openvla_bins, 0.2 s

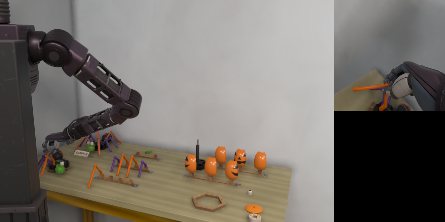R -496 177 1402, -41 86 30, -89 -45 8, 4, tips 13 31 104, 20 48 105, 5 48 105, -9 36 47, -18 35 43. Base. Camera 611, 0 -97 -24

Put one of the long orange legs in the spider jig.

128 130 128 128 128 128 0 128 128 128 128 128 128 128 128 128 128 128 128 128 128 128 128 128 128
